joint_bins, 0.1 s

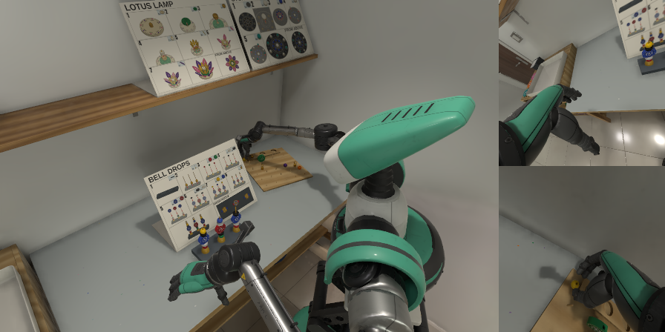R joints 83 61 -83 51 67 -48 38, 623 -598 46, 1 0 -100, 79 -61 1, 29, tips 15 25 124, 24 69 125, 6 69 125, -10 40 66, -22 39 60. L joints 51 98 -26 136 81 -70 45, 415 299 231, -1 0 -100, -100 0 1, 96, tips 15 12 123, 21 -106 124, 4 -106 125, -13 -107 122, -28 -104 102. Torso joints 224. Base. Camera 180 654 883, 26 -78 -56, -95 -31 0

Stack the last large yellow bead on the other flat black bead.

127 127 128 127 128 129 128 79 128 128 128 128 128 128 128 128 128 128 128 128 128 128 128 128 128 128 128 128 128 128 255 128 128 128 128 128 128 128 128 128 128 128 128 128 128 128 128 128 128 128
